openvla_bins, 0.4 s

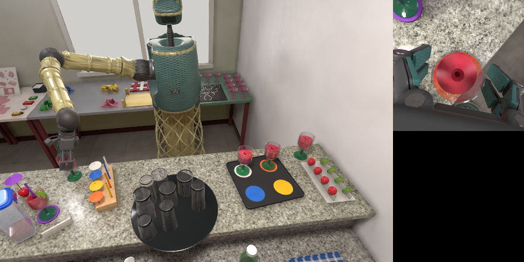R -624 143 1049, -31 86 41, -52 -52 68, 97. Base. Camera 1954, -2 -79 -61

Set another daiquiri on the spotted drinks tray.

128 128 128 128 128 128 145 128 128 128
